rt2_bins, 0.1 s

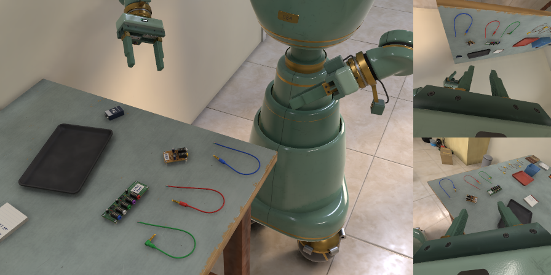R 492 -208 178, 62 60 -50, 78 -44 44, 68. L 489 192 215, 46 -73 -51, 87 26 42, 36. Camera 1235 505 824, -61 -44 -66, -56 83 -5

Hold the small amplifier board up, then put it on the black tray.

0 138 141 121 114 130 143 97 134 124 118 138 133 121 172
